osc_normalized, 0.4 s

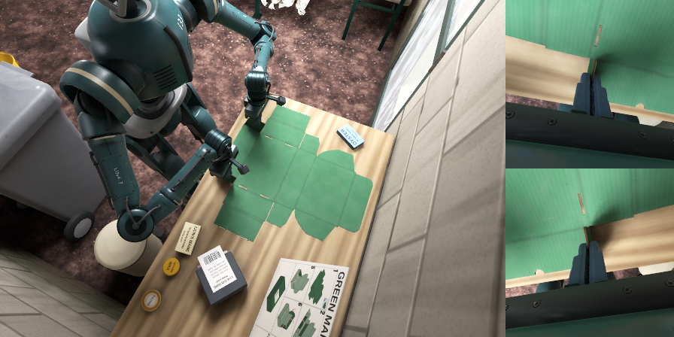R 330 -132 883, 5 2 -100, 1 -100 -2, 3. L 330 115 879, 4 0 -100, 1 -100 0, 2. Base. Camera 586 -478 1783, -19 40 -90, 91 42 0

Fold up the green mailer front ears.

[0.138, 0.002, -0.024, -0.003, 0.427, 0.003, 0.94, 0.133, 0.005, -0.019, -0.005, 0.438, 0.008, 0.94, 0.000, 0.000, 0.000]
